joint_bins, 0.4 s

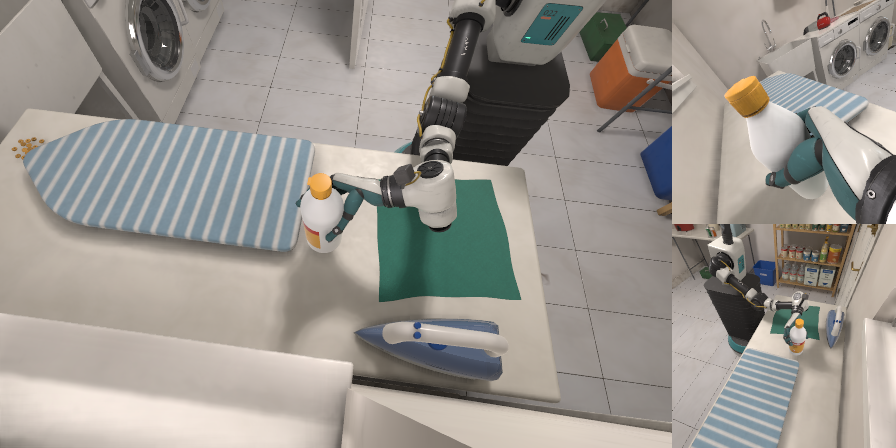R joints 64 9 53 -59 -89 141, 669 -490 157, 61 -61 -50, -71 -71 0, 74, tips 13 2 126, 20 94 127, 3 88 125, -13 91 122, -27 89 109. Torso joints 210. Camera 943 -436 709, -44 -3 -90, -13 99 3

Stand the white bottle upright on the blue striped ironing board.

136 128 130 128 124 119 156 128 128 128 128 128 128 128 128 128 128 128 128 128 128 128 128
